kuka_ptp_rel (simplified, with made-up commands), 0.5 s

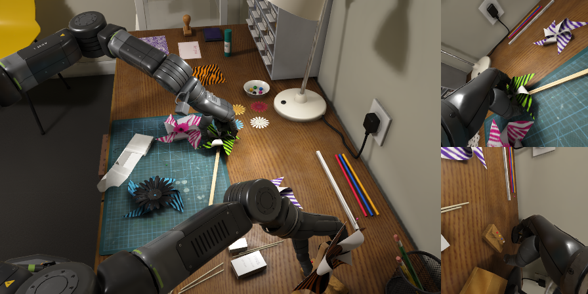R joints 128 34 -112 69 -116 51 -171, 793 -304 813, 28 -55 -79, 89 45 0, 38, tips 15 10 124, 16 83 125, 6 43 75, -10 40 66, -22 39 60. L joints 121 34 -97 90 69 -65 54, 680 121 780, 0 0 -100, -99 14 0, 28, tips 15 -17 124, 15 -77 126, 6 -43 73, -10 -40 65, -21 -40 59. Torso joints 79. Camera 520 -628 1454, 16 72 -68, 98 -22 0

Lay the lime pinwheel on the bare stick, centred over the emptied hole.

R: PTP_REL {A1 0.10, A2 0.03, A3 0.02, A4 0.05, A5 0.02, A6 0.05, A7 -0.02}
R: GRIP(38.2)
L: PTP_REL {A1 0.14, A2 0.05, A3 -1.83, A4 0.48, A5 -0.44, A6 1.51, A7 1.15}
L: GRIP(26.6)
